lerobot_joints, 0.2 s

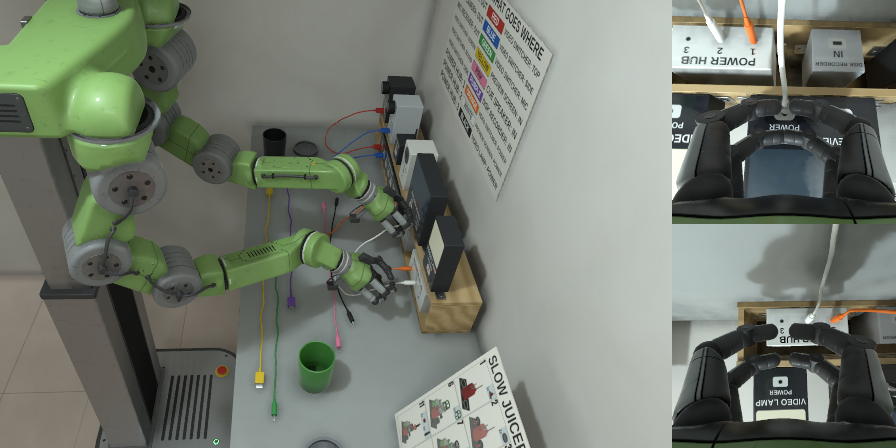R joints -22 -26 56 60 -15 -46 -45, 610 -61 82, 82 2 -57, -3 100 0, 10, tips 18 -13 130, 18 13 130, -18 13 130, -18 -12 130. L joints -16 -16 65 52 2 -62 -55, 671 86 160, 77 -1 -64, 1 100 0, 6, tips 19 12 130, 18 -10 130, -18 -5 129, -18 6 129. Torso joints 803. Base. Camera 317 -893 1070, 12 73 -68, 99 -8 9
{"right_j1.pos": -22.1, "right_j2.pos": -25.9, "right_j3.pos": 56.2, "right_j4.pos": 59.9, "right_j5.pos": -14.9, "right_j6.pos": -46.1, "right_j7.pos": -44.6, "right_grip.pos": 8, "right_thumb_x.pos": 18.3, "right_thumb_y.pos": -13.0, "right_thumb_z.pos": 130.4, "right_index_x.pos": 18.4, "right_index_y.pos": 12.9, "right_index_z.pos": 130.1, "right_middle_x.pos": -18.4, "right_middle_y.pos": 12.7, "right_middle_z.pos": 130.3, "right_ring_x.pos": -18.4, "right_ring_y.pos": -12.3, "right_ring_z.pos": 130.1, "left_j1.pos": -15.6, "left_j2.pos": -16.2, "left_j3.pos": 65.4, "left_j4.pos": 52.3, "left_j5.pos": 2.0, "left_j6.pos": -61.8, "left_j7.pos": -54.6, "left_grip.pos": 5, "left_thumb_x.pos": 19.1, "left_thumb_y.pos": 12.1, "left_thumb_z.pos": 130.4, "left_index_x.pos": 18.4, "left_index_y.pos": -10.2, "left_index_z.pos": 130.2, "left_middle_x.pos": -18.4, "left_middle_y.pos": -5.1, "left_middle_z.pos": 128.8, "left_ring_x.pos": -18.4, "left_ring_y.pos": 5.7, "left_ring_z.pos": 129.2, "t1.pos": 803.4, "forward.pos": 0.0, "left.pos": 0.0, "turn_left.pos": 0.0}

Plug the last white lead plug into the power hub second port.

{"right_j1.pos": -22.1, "right_j2.pos": -25.9, "right_j3.pos": 56.2, "right_j4.pos": 59.9, "right_j5.pos": -14.9, "right_j6.pos": -46.1, "right_j7.pos": -44.6, "right_grip.pos": 8, "right_thumb_x.pos": 18.3, "right_thumb_y.pos": -12.9, "right_thumb_z.pos": 130.4, "right_index_x.pos": 18.4, "right_index_y.pos": 12.4, "right_index_z.pos": 130.1, "right_middle_x.pos": -18.4, "right_middle_y.pos": 12.2, "right_middle_z.pos": 130.4, "right_ring_x.pos": -18.4, "right_ring_y.pos": -11.7, "right_ring_z.pos": 129.7, "left_j1.pos": -15.4, "left_j2.pos": -14.9, "left_j3.pos": 64.9, "left_j4.pos": 51.4, "left_j5.pos": 2.1, "left_j6.pos": -61.6, "left_j7.pos": -54.8, "left_grip.pos": 0, "left_thumb_x.pos": 18.9, "left_thumb_y.pos": 4.1, "left_thumb_z.pos": 125.4, "left_index_x.pos": 17.4, "left_index_y.pos": 2.9, "left_index_z.pos": 122.2, "left_middle_x.pos": -18.4, "left_middle_y.pos": 3.9, "left_middle_z.pos": 122.9, "left_ring_x.pos": -18.4, "left_ring_y.pos": -4.3, "left_ring_z.pos": 123.2, "t1.pos": 803.4, "forward.pos": 0.2, "left.pos": 0.0, "turn_left.pos": 0.0}
